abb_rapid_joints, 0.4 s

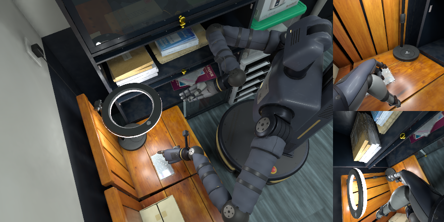R joints 92 -1 -79 121 38 -104 -145, 430 162 740, 63 77 -12, 48 -50 -72, 96, tips 15 -12 123, 21 106 124, 4 106 125, -13 107 122, -28 104 102. L joints 32 76 -67 122 6 -49 125, 486 315 407, 34 -37 -86, -80 -60 -6, 70, tips 15 11 123, 15 -104 124, 6 -44 75, -10 -40 66, -21 -40 59. Torso joints 264. Camera 263 646 1552, 24 -42 -87, -93 -35 -9
T_ROB_R: MoveAbsJ [92.2,-1.3,-78.9,120.9,38.5,-104.0,-144.9], vmax, fine, tool0;
T_ROB_R: g_MoveTo 96.0;
T_ROB_R: Set_thumb [15.0,-12.1,123.1];
T_ROB_R: Set_index [21.1,105.7,124.2];
T_ROB_R: Set_middle [4.0,106.4,125.3];
T_ROB_R: Set_ring [-12.5,106.7,121.6];
T_ROB_R: Set_little [-28.1,104.4,102.2];
T_ROB_L: MoveAbsJ [31.5,75.7,-67.3,121.8,5.5,-49.1,125.5], vmax, fine, tool0;
T_ROB_L: g_MoveTo 69.8;
T_ROB_L: Set_thumb [15.1,11.1,123.2];
T_ROB_L: Set_index [15.4,-103.5,124.5];
T_ROB_L: Set_middle [6.4,-43.9,74.7];
T_ROB_L: Set_ring [-10.1,-39.8,66.1];
T_ROB_L: Set_little [-21.3,-39.5,59.0];
Set_torso [264.2];

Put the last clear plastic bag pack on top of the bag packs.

T_ROB_R: Set_thumb [14.9,-12.0,123.1];
T_ROB_R: Set_index [21.1,105.6,124.3];
T_ROB_R: Set_ring [-12.6,106.7,121.6];
T_ROB_L: MoveAbsJ [29.8,82.2,-65.3,115.6,11.2,-42.0,128.4], vmax, fine, tool0;
T_ROB_L: g_MoveTo 70.2;
T_ROB_L: Set_thumb [15.2,11.9,123.7];
T_ROB_L: Set_index [15.4,-105.5,123.8];
T_ROB_L: Set_middle [6.4,-43.9,74.8];
T_ROB_L: Set_ring [-10.2,-39.8,66.1];
T_ROB_L: Set_little [-21.0,-39.5,59.0];
